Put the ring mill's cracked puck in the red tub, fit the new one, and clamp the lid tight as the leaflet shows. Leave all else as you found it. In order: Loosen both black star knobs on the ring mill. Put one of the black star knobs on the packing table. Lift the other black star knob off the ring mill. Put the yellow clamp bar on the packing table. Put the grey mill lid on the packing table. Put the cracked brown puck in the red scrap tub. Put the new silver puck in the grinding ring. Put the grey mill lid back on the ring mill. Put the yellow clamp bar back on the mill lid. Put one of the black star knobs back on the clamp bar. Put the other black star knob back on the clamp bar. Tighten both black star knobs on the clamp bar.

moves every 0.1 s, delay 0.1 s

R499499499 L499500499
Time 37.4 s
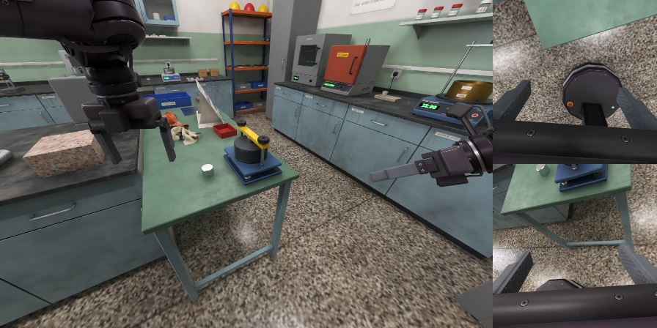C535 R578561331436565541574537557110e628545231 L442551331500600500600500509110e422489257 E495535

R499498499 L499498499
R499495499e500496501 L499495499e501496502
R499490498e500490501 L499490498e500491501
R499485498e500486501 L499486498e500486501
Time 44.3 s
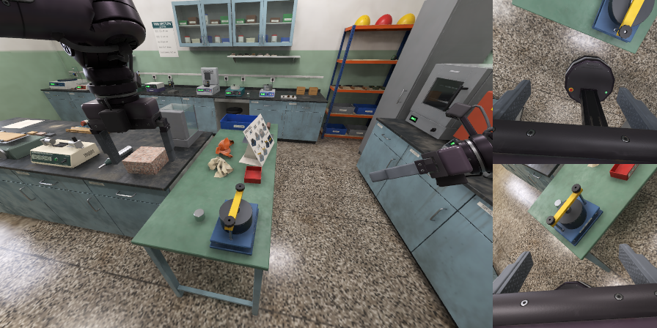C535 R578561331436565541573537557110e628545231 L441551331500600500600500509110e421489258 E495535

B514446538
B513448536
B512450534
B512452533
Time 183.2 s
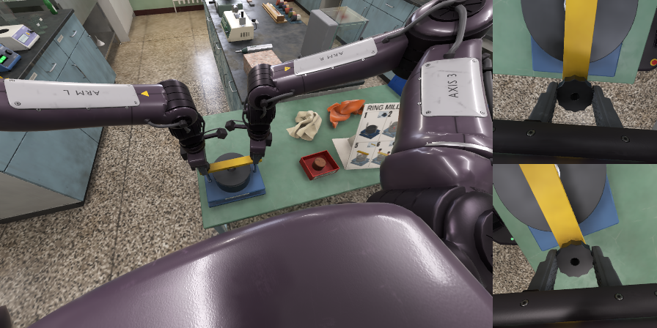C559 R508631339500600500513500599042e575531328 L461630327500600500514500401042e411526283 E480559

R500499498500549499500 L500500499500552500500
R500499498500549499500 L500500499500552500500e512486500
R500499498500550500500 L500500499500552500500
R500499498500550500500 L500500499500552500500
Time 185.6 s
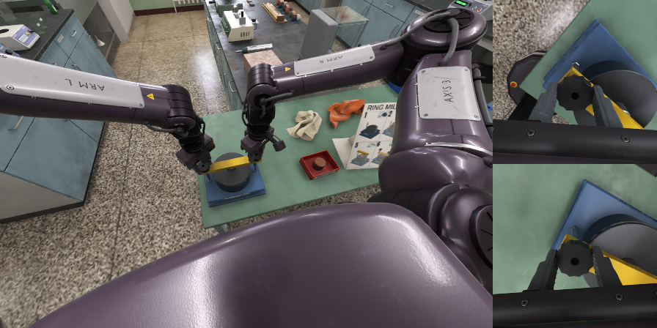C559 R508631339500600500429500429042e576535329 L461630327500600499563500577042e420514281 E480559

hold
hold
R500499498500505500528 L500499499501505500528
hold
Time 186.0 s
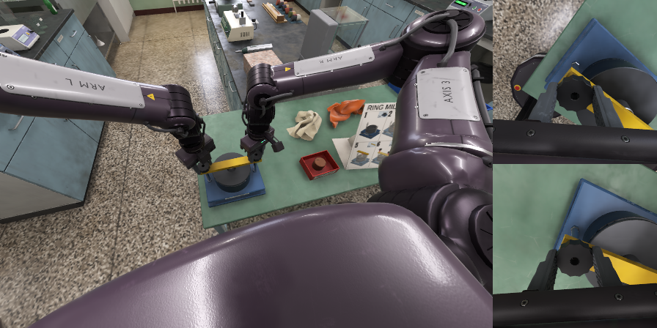C559 R508631339500600500426500433042e576535329 L461630327500600499567500574043e421513281 E480559

hold
hold
hold
hold
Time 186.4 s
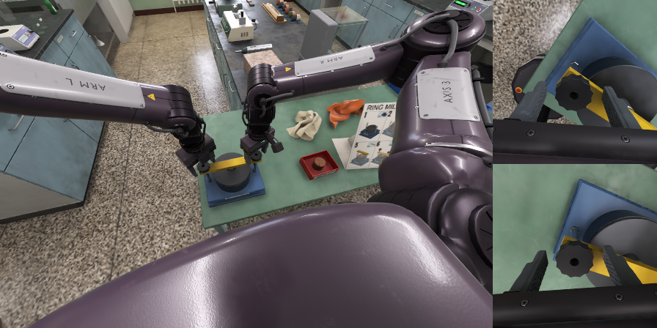C559 R508631339500600500424500435070e576535329 L461630327500600500570500572071e421513282 E480559

R499497499 L499498498
R499487499e498490499 L499487498
R500476499e501477495 L498474499501499500500
R504471503504496501500e508477491 L492468500504495500500
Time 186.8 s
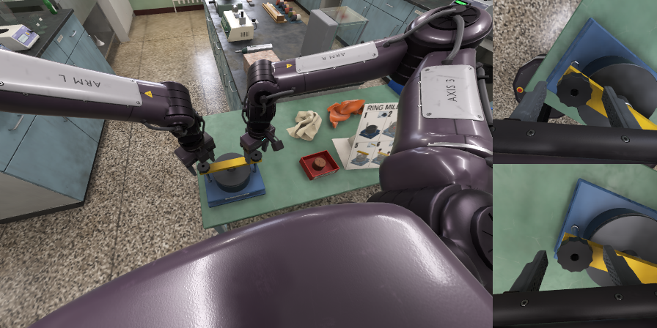C559 R508627339500600500423500436070e576534328 L461627327500600500570500572071e421512280 E480559

R507471508508492502500 L484469501507490499500
R508476512511490502500 L480475503510487499500
R509484515512489502500 L478483504511486499500
R510489515513489502500 L477488505511486498500
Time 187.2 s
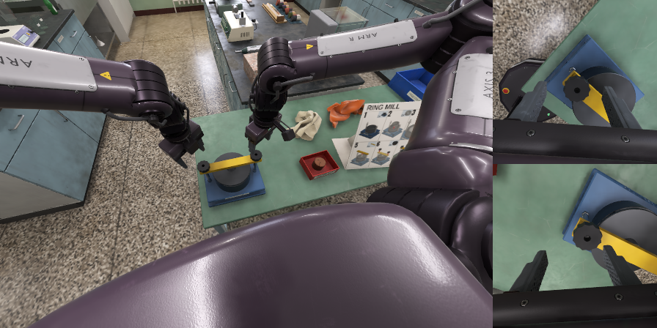C559 R511616344496599513432507427070e582526324 L454614329500599512558490581071e414505272 E480559

R511490515513489502500 L478490505510486497500e473506485
R511490514513489501500 L481492504509487497500e472511487
R510491514514490500500 L484494502508490498500e479509489
R509493513513491500500 L490496500505494499500
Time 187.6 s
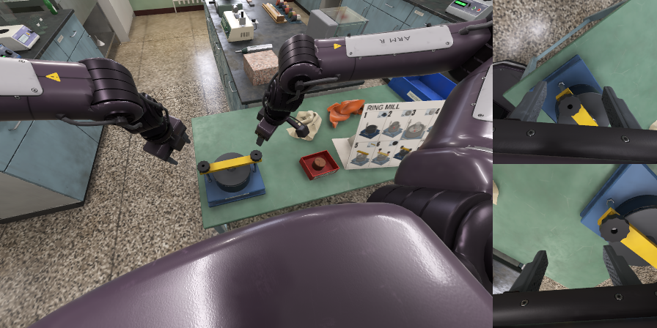C559 R516612351490595531445520419070e592527318 L445610331500596527540475588071e402506264 E480559

R508493511510492500500
R505496506506495500500
hold
hold
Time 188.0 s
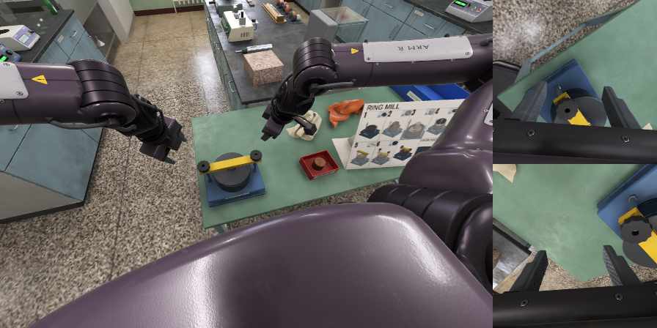C559 R519610356486590541453531418070e598530314 L444610332500596530537473589071e399507262 E480559

hold
hold
hold
R500499498
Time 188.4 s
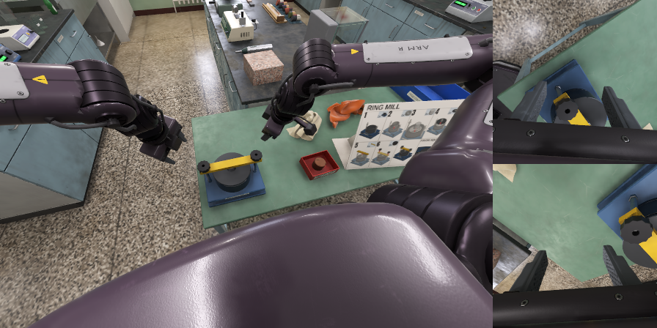C559 R519610355487590541452531418070e599530314 L444610332500596529537473589071e400507262 E480559

R500499498
hold
hold
hold
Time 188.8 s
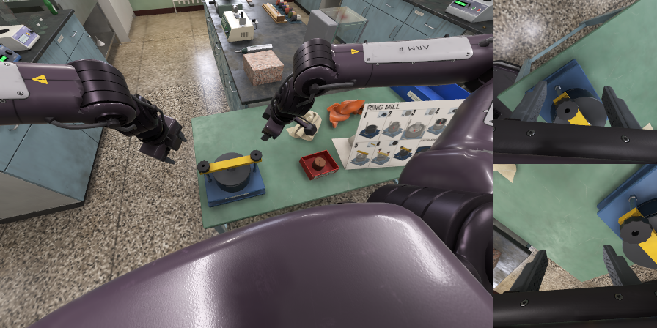C559 R519610355487590541452531418070e599530314 L444610332500596529537473589071e400507262 E480559

hold
hold
hold
hold
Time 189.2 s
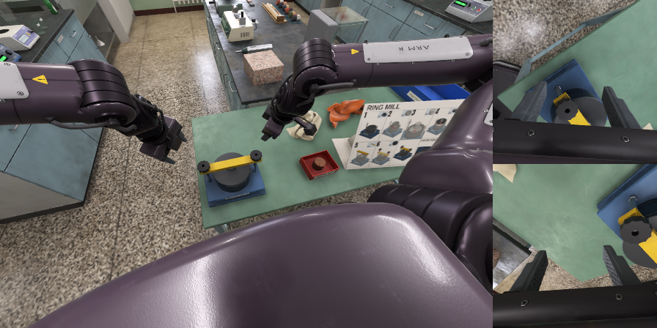C559 R519610355487590541452531418070e599530314 L444610332500596529537473589071e400507262 E480559

done
